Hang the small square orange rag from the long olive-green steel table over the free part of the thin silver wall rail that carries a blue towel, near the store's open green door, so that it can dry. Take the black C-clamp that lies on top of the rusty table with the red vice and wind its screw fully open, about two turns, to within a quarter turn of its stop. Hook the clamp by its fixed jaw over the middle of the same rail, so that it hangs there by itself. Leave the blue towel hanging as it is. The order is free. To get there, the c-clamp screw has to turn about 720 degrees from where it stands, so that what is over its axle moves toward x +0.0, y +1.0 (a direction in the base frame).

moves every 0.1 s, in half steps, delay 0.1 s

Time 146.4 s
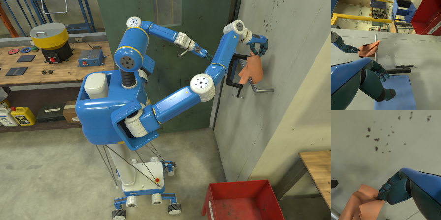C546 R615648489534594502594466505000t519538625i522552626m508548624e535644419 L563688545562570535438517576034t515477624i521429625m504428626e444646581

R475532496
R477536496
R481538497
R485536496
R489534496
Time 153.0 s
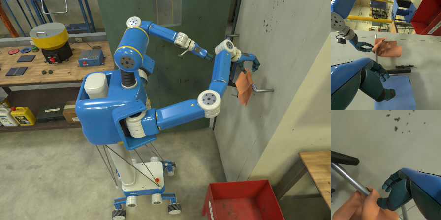C546 R609670488534594502594466505028t515525624i521569626m504569625e541657409 L563688545562570535438517576034t515477624i521429625m504428626e444646581

R497482496
R496476499
R496470499
R498462498
R497456496
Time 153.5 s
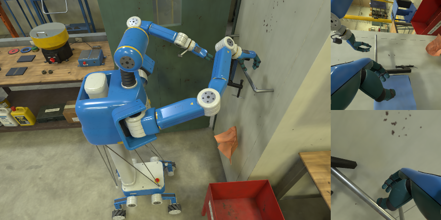C546 R609665489534594502594466504028t515525624i521569626m504569625e540654411 L563688545562570535438517576034t515477624i521429625m504428626e444646581

R497454496
R497458496
R497470496
hold
hold
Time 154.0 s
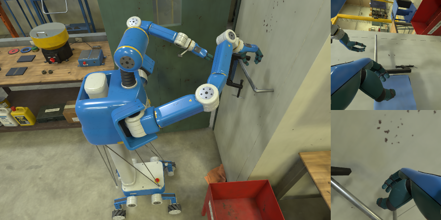C546 R609658488534594502594466505028t515525624i521569626m504569625e539650413 L563688545562570535438517576034t515477624i521429625m504428626e444646581

hold
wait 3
R500498498
hold
hold
R497496496
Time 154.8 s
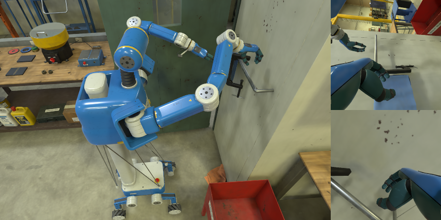C546 R609658489534594502594466505028t515525624i521569626m504569625e539650413 L563688545562570535438517576034t515477624i521429625m504428626e444646581

hold
R489496494t500492500i500508500m500508500
R469496485500500502500t500491500i500509500m500509500
R443498477501500506500
R417502465502498510500e506498450
R402510460500498512500
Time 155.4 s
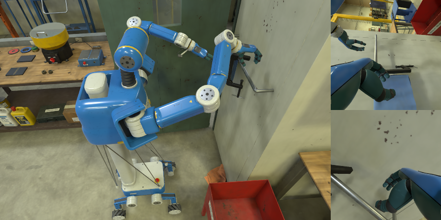C546 R603658486532595502595468505045t515517624i521577626m504577625e540651407 L563688545562570535438517576034t515477624i521429625m504428626e444646581

R397520454498498512500
R401536456498496514500
R412554456498494514500
R424572458499492516500
R433582461497492517500e503528445
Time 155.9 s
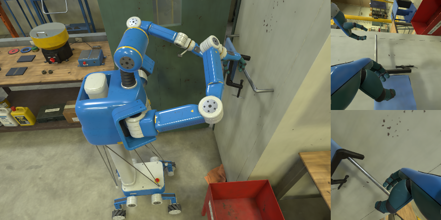C546 R581666477523597503597477508046t515516624i521578626m504578625e542657394 L563688545562570535438517576034t515477624i521429625m504428626e444646581

R437588460497492517500e499520443
R439590462496492515500e497524448
R439592462498492514500
R441592463498490514500
R445590465498490514500
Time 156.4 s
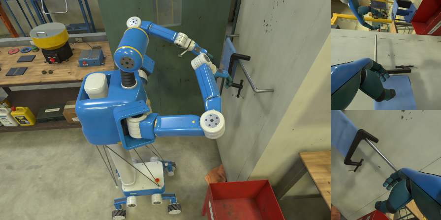C546 R566688468512599502598488515046t515516624i521578626m504578625e541665381 L563688545562570535438517576034t515477624i521429625m504428626e444646581

R447588464496490515500
R448582468498492514500
R457564473498494511500
R466548479499496508500
R482524487
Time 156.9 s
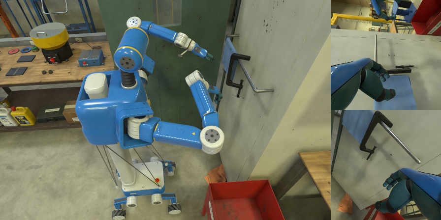C546 R554707461502600501598498522046t515516624i521578626m504578625e540676373 L563688545562570535438517576034t515477624i521429625m504428626e444646581

hold
hold
hold
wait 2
R498500498 L497498496
R498504498e500502500 L497504496e505512503
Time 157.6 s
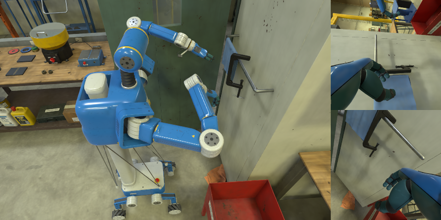C546 R553709461500600501597500522046t515516624i521578626m504578625e540677372 L563688545562570535438517576034t515477624i521429625m504428626e444646581

R498512498e500510500 L497512496e505520503
R498520498e500518500 L498520498e504528501
R497528496e500530500 L498526498e504532501
R499534496e500536500 L500532498e504538501
R499542496e500544500 L499540496e504544501
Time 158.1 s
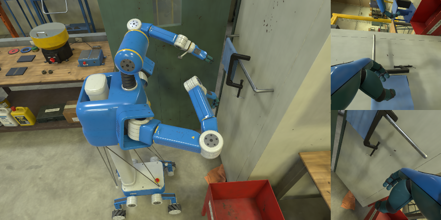C546 R553714461500600501597500522046t515516624i521578626m504578625e540681372 L563693545562570535438517576034t515477624i521429625m504428626e444652581

R498548498e500550500 L497550496e504548501
R498552498e500550500 L497552496e504548501
R498550498e500550500 L497548496e504548501
R497546496e500548500 L498544498e502548502
R497540496e500546500 L498540498e502548502
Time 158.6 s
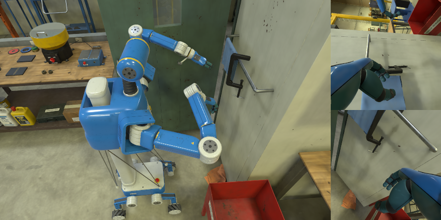C546 R553726461500600501597500522046t515516624i521578626m504578625e540693372 L563705545562570535438517576034t515477624i521429625m504428626e444663582

R497540496e500544502 L498540498e502546502
R498540498e500542502 L497540496e502546500
R498546498e500548502 L497544496e502550500
R500546498e500550502 L498546498e502552502
R499546496e500548500 L498544498e502550502
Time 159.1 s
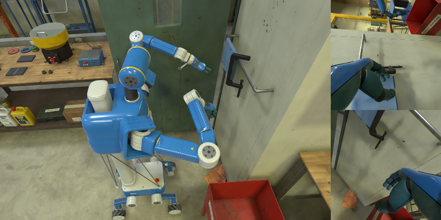C546 R553736461500600501597500522046t515516624i521578626m504578625e540704372 L563715545562570535438517576034t515477624i521429625m504428626e444673581

R498544498e500546500 L497544496e504548501
R498544498e500546500 L497544496e504548501
R498544498e500548502 L498544498e504548501
R498538498e500544502 L498538498e502546500
R498542498e500546500 L498542498e502548500
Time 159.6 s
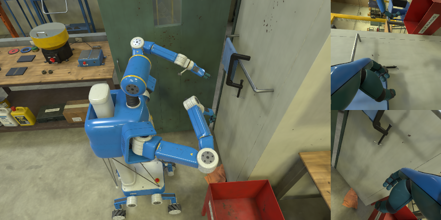C546 R553747461500600501597500522046t515516624i521578626m504578625e540714372 L563726545562570535438517576034t515477624i521429625m504428626e444684582

R498542498e500546500 L497542496e502550500
R499550496e500552500 L498548498e504552501
R499544496e500548500 L498542498e502550502
R500542498e500546500 L500540498e502548502
R498544498e500546502 L497544496e504548501
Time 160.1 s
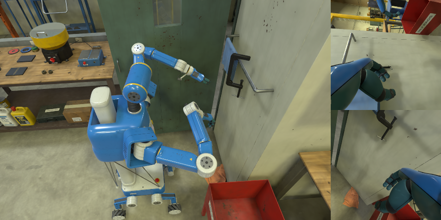C546 R553758461500600501598500522046t515516624i521578626m504578625e540725372 L563737545562570535438517576034t515477624i521429625m504428626e444695581

R498542498e500546502 L498542498e504546501
R498540498e500542500 L498538498e502544502
R498536498e500540500 L500536498e502542500
R497544496e500546500 L497544496e502548500
R497546496e500550500 L497546496e502552500
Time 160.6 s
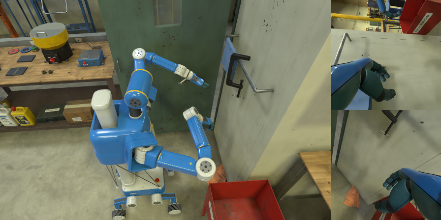C546 R553768461500600501597500522046t515516624i521578626m504578625e540736372 L563747545562570535438517576034t515477624i521429625m504428626e444705581

R500548498e500552502 L498546498e502554502
R500546498e500550502 L498546498e502552502
R498544498e500548502 L498544498e502550502
R498544498e500548500 L498544498e504548501
R498542498e500544500 L500540498e504546501
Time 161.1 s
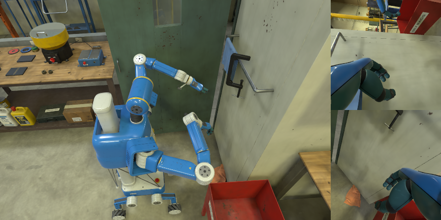C546 R553780461500600501597500522046t515516624i521578626m504578625e540747372 L563759545562570535438517576034t515477624i521429625m504428626e444717582

R498540498e500542502 L500538498e504544499
R498542498e500546500 L498542498e502548500
R500546498e500548500 L498546498e502550500
R500548498e500550500 L497546496e502552502
R500546498e500548500 L498546498e502550502
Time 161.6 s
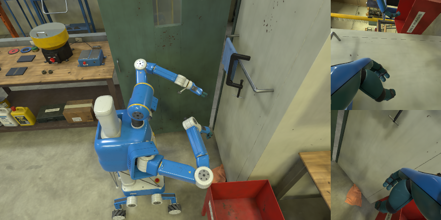C546 R553789461500600501597500522046t515516624i521578626m504578625e540756372 L563768545562570535438517576034t515477624i521429625m504428626e444726581

R498542498e500548502 L498542498e502548502
R498542498e500546502 L498542498e502546500
R498544498e500548500 L497544496e504548499
R500544498e500548500 L500544498e502550500
R500540498e500546502 L500538498e502550500
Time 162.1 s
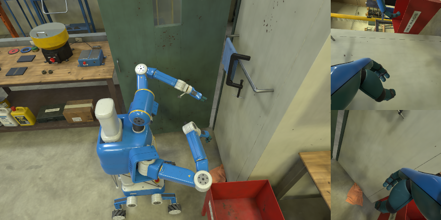C546 R553802461500600501597500522046t515516624i521578626m504578625e540769372 L563781545562570535438517576034t515477624i521429625m504428626e444739581

R500532498e500540502 L498532498e500548500
R498524498e500532502 L498524498e500538500
R498516498e500522500 L498516498e502526502
R498510498 L498508498e502514502
Le502506502
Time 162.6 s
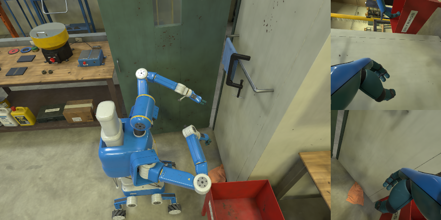C546 R553808461500600501598500522046t515516624i521578626m504578625e540775372 L563787545562570535438517576034t515477624i521429625m504428626e444746581

L498500498
hold
hold
R508522499500498500500
R518550499500494500500
R530580499500492500500
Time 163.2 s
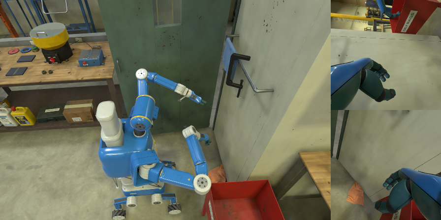C546 R554811461500600501597500523046t515516624i521578626m504578625e539778372 L563788545562570535438517576034t515477624i521429625m504428626e444746581

R538596500500490500500
R540606499500490500500
R543610501500490500500e488556490
R543610501500488500500e488550490
R543608501500488498500
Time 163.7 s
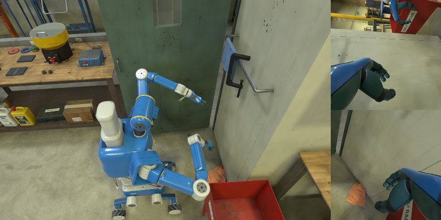C546 R563834461499600500595501531046t515516624i521578626m504578625e537791369 L563788545562570535438517576034t515477624i521429625m504428626e444746581

R540608499502490498500
R540608499502490498500
R541608501502490500500
R543608501500488500500e490544514
R541608501500490500500e491542520
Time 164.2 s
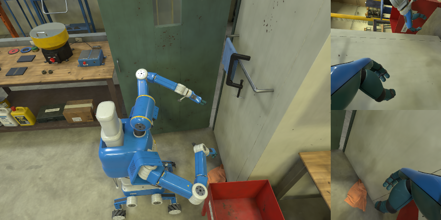C546 R572858461500600500592500538046t515516624i521578626m504578625e534801369 L563788545562570535438517576034t515477624i521429625m504428626e444747581

R543606501502490498500e492542524
R541608501502490500500
R543606501502490500500
R541604501500490500500
R539596502500490498500
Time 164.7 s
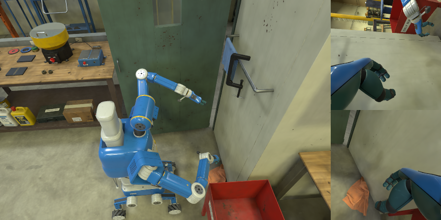C546 R582884462499600500589501546046t515516624i521578626m504578625e532811375 L563788545562570535438517576034t515477624i521429625m504428626e444746581

R533578501502492498500
R525560502502494498500e498520535
R514534502e500510522
hold
hold
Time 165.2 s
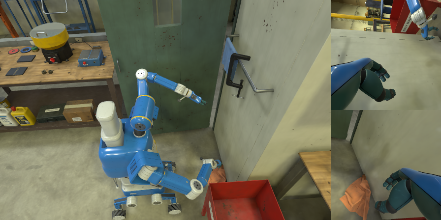C546 R589902462500600500586500551046t515516624i521578626m504578625e531817383 L563788545562570535438517576034t515477624i521429625m504428626e444747581

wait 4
R500498500
hold
hold
R500496500
hold
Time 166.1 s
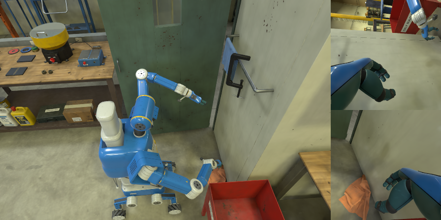C546 R589902463500600500586500551046t515516624i521578626m504578625e531818384 L563788545562570535438517576034t515477624i521429625m504428626e444747581

hold
R500500500 L500500498
R498506500e500508502 L500506498e504508501
R498516500e500518502 L498516498e504518501
R498528498e500530500 L498526498e502532500
R500536498e500542500 L498536498e502542502
R500546498e498548502 L500546498e504548501
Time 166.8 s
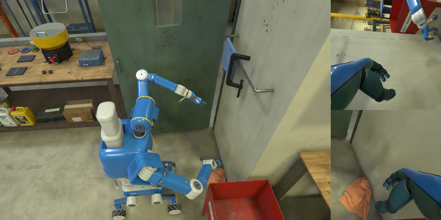C546 R589906463500600500586500551046t515516624i521578626m504578625e531823384 L563792545562570535438517576034t515477624i521429625m504428626e444751581

R500554500e497554507 L500556498e504550501
R500556500e497554507 L498554498e504550501
R498550500e499552504 L498550498e502550502
R500544500e500546502 L498542498e502548502
R500540498e502544500 L498542498e502548502
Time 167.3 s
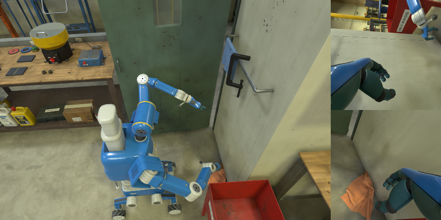C546 R589919463500600500586500551046t515516624i521578626m504578625e531835385 L563804545562570535438517576034t515477624i521429625m504428626e444763582

R500542498e500546500 L500544498e502548502
R500540498e500546500 L500540498e502548500
R498544500e500548502 L498544498e502548502
R500544500e500546502 L498542498e502548500
R500542500e500546502 L498542498e502548500
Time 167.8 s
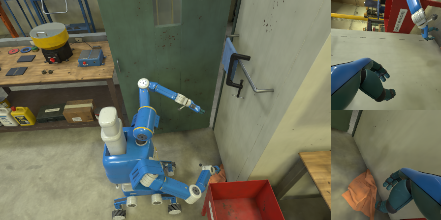C546 R589929463500600500586500551046t515516624i521578626m504578625e531845385 L563815545562570535438517576034t515477624i521429625m504428626e444774582

R500540500e500546500 L500540498e502548500
R500544500e500548500 L500544498e502550502
R498548500e500550502 L500546498e502550502
R498548500e500550502 L498546498e502550502
R498544498e500548500 L498542498e502550502
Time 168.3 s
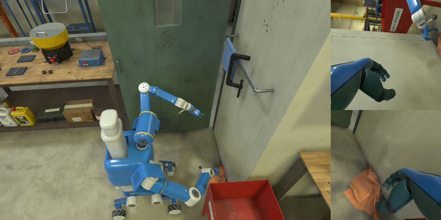C546 R589941463500600500586500551046t515516624i521578626m504578625e531857385 L563826545562570535438517576034t515477624i521429625m504428626e445785581

R500542498e500546500 L498542498e502548502
R500542498e500546500 L500544498e502546502
R500542500e500546502 L500544498e502546500
R500544500e500548502 L498542500e502548500
R500542500e500546500 L498540498e500548500
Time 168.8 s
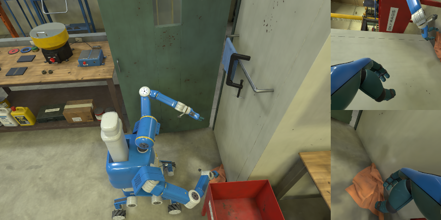C546 R589951463500600500586500551046t515516624i521578626m504578625e531867385 L563837545562570535438517576034t515477624i521429625m504428626e445795581

R500544500e500548502 L498544498e502550502
R500542500e500546500 L500544498e502548502
R500540500e502544500 L500540500e502548500
R500532500e503542495 L498532500e500548500
R500522500e503532495 L498522498e500538500
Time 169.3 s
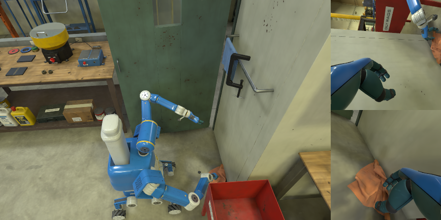C546 R589962463500600500586500551046t515516624i521578626m504578625e531878384 L563848545562570535438517576034t515477624i521429625m504428626e444807581

R500510500
L500502498
hold
hold
hold
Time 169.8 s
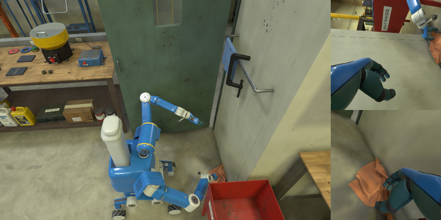C546 R590964463500600500586500551046t515516624i521578626m504578625e531880384 L563850545562570535438517576034t515477624i521429625m504428626e444809581

hold
R513518494500498500500t500501500i500498500m500498500
R530540487500496500500t501510499i500494499m500497499
R544564483500494500500t500505500i500495500m500495500
R548570482502494500500t501511498i500493499m500496499
R540564487t500499500i500499500m500498500
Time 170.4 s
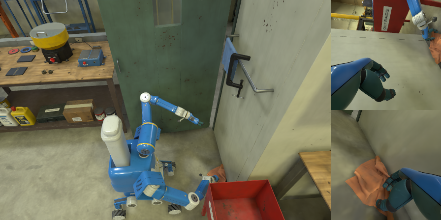C546 R595973460499600499584501554035t515523624i521572625m504574625e531883392 L563850545562570535438517576034t515477624i521429625m504428626e444809581

R527548491
R514532498
R508524499
R506514499
hold
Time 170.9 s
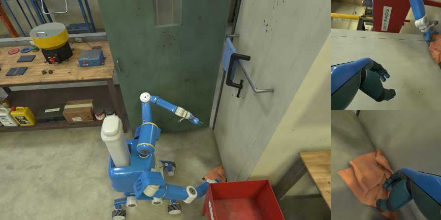C546 R600983459499600500584500555035t515522624i521572625m504572625e528887403 L563850545562570535438517576034t515477624i521429625m504428626e444809581

hold
hold
hold
R498500500
R498502500
R498504500
